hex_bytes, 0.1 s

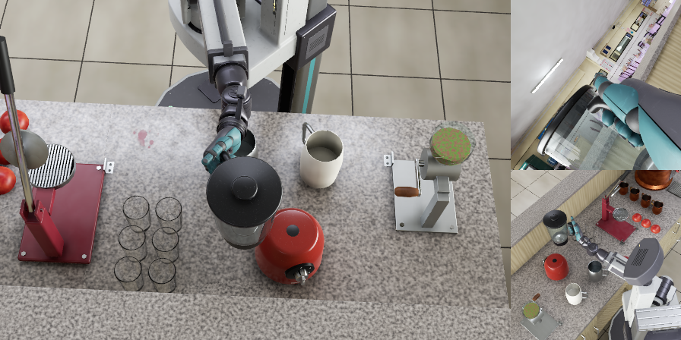R 4 1237 646, 51 -21 -83, -86 -10 -50, 0, tips 54 100 78, 22 35 70, 5 28 59, -11 27 60, -28 36 67. Camera 2501, 3 88 47, 100 -3 0

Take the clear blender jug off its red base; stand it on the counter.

81688F7788E480D831FFF8008008008047F67F38008008008017FC7F4800800800
